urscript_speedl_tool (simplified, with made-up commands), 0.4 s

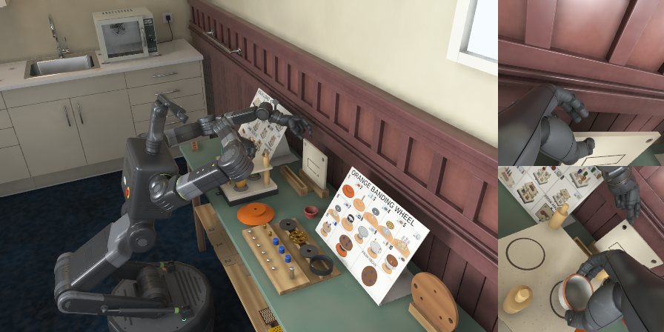R -61 937 1636, 0 100 0, 78 0 63, 49, tips 15 16 125, 23 80 125, 6 79 125, -10 41 64, -22 39 58. L 221 893 1766, 46 57 -68, -86 9 -50, 31, tips 15 -23 124, 24 -70 125, 6 -70 125, -10 -40 66, -21 -39 59. Base. Camera 1120, -2 51 86, 100 4 0

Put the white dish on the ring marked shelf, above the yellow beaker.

right: speedl(in_tool([-0.005, -0.002, 0.027, 0.07, -0.06, 0.00]), a=5)
right: rq_move(133)
right: set_thumb([0.000, 0.000, 0.000])
right: set_index([0.000, 0.000, 0.000])
right: set_middle([0.000, 0.000, 0.000])
right: set_ring([0.000, 0.000, 0.000])
right: set_little([0.000, 0.000, 0.000])
left: speedl(in_tool([0.000, 0.000, 0.000, 0.00, 0.00, 0.00]), a=5)
left: rq_move(172)
left: set_thumb([0.000, 0.000, 0.000])
left: set_index([0.000, 0.000, 0.000])
left: set_middle([0.000, 0.000, 0.000])
left: set_ring([0.000, 0.000, 0.000])
left: set_little([0.000, 0.000, 0.000])
set_base([0.000, 0.000, 0.000])
